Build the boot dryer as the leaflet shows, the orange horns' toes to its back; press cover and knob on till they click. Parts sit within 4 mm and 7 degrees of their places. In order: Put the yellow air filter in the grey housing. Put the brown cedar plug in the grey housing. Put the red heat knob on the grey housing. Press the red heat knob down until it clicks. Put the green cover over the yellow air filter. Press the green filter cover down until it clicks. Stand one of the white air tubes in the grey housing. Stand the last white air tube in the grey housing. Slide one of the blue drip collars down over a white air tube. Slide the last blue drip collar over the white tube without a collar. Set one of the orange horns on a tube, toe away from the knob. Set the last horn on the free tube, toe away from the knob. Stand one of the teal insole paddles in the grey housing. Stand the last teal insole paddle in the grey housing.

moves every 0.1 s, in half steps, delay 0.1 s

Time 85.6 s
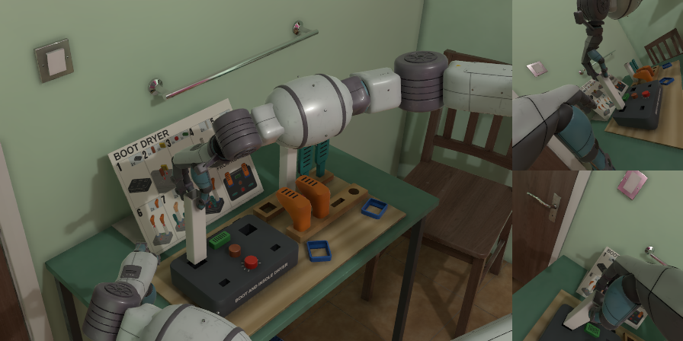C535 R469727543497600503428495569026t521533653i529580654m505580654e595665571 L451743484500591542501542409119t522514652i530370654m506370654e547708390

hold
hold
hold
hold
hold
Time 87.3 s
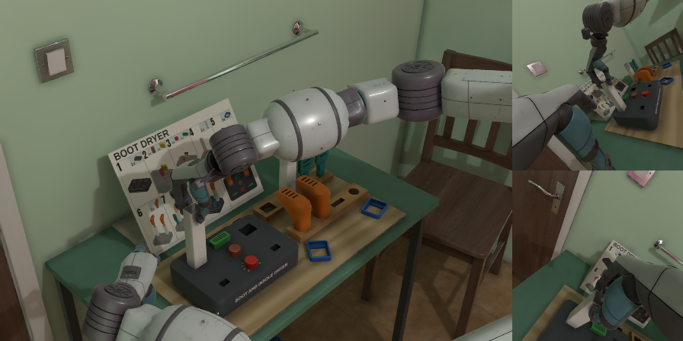C535 R468738543499600502427498569026t521533653i529580654m506580654e594670568 L450743484500591542501542409119t522514652i530370654m506370654e547708390

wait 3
Rt501519495i500488497m500494498
Rt500506499i500496499m500498499
Rt500499500i500501500m500501500
R500500500
Ri500501500m500501500
Rt500499500
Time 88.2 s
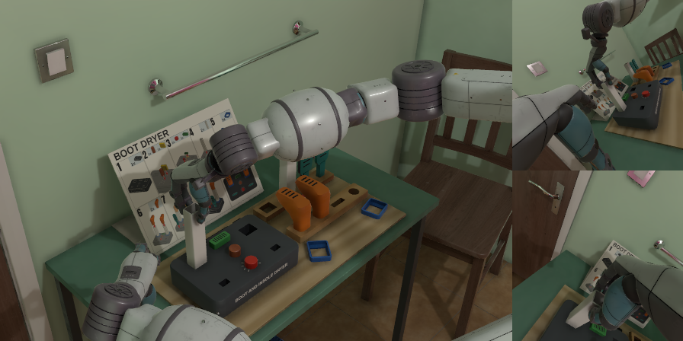C535 R468738543499600502427498569030t521531653i529582654m506582654e595670568 L450743484500591542501542409119t522514652i530370654m506370654e547708390

Rt500497500i500503500m500503500
Rt500493500i500507500m500508500
Rt500493500i500509500m500509500
Rt500496500m500506500
hold
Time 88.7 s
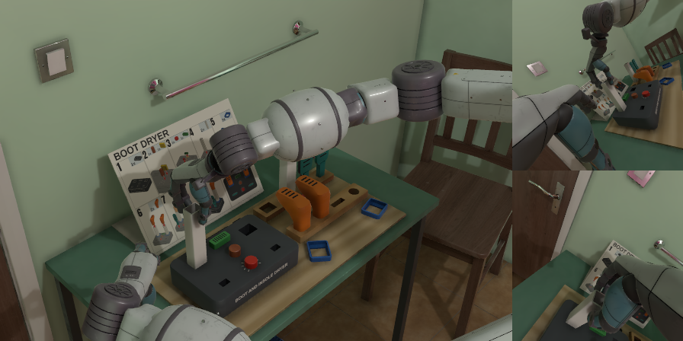C535 R468738543499600502427498569045t521525653i529590654m506590654e595670568 L450743484500591542501542409119t522514652i530370654m506370654e547708390

Ri501501500
Rt501501500
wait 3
R500496500
R500484500
R501470503
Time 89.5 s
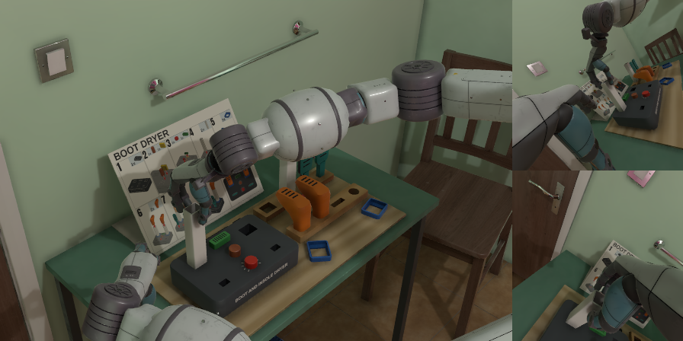C535 R468737543499600502427498569046t521525653i530591654m506591654e595670568 L450743484500591542501542409119t522514652i530370654m506370654e547708390

R507452511
R518446523
R536464552e534478551
R555492577e554488568
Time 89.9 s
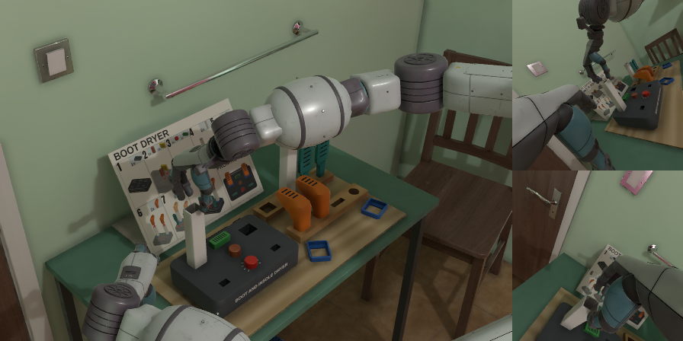C535 R470728546498600502427497569046t521525653i530591654m506591654e596666572 L450743484500591542501542409119t522514652i530370654m506370654e547708390

R563508592e566500574
R563508592e570502571
R563506590500502500500e571502565
R562506587e573500561
